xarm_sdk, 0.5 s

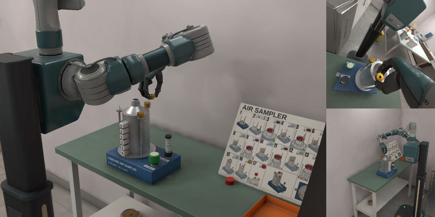R 461 -88 304, 1 0 -100, -90 43 -1, 20, tips 15 31 124, 24 65 125, 6 66 125, -10 43 56, -22 42 51. Base. Camera -692 -896 772, 78 51 -35, 55 -84 -1
arm.set_servo_cartesian([460.7, -88.3, 304.0, -179.4, 0.3, -115.5])
arm.set_gripper_position(174)
arm.move_thumb(15.4, 30.7, 123.5)
arm.move_index(24.1, 64.8, 125.2)
arm.move_middle(6.1, 65.9, 125.3)
arm.move_ring(-10.2, 43.3, 55.8)
arm.move_little(-21.8, 41.6, 50.9)
base.move(0.0, 0.0, 0.0)

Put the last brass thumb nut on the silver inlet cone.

arm.set_servo_cartesian([401.4, 11.3, 323.3, -179.9, 0.2, -99.5])
arm.set_gripper_position(41)
arm.move_thumb(17.3, 50.8, 116.9)
arm.move_index(22.0, 55.4, 122.8)
arm.move_middle(6.0, 55.0, 121.1)
arm.move_ring(-10.2, 43.0, 55.7)
arm.move_little(-21.4, 41.6, 50.9)
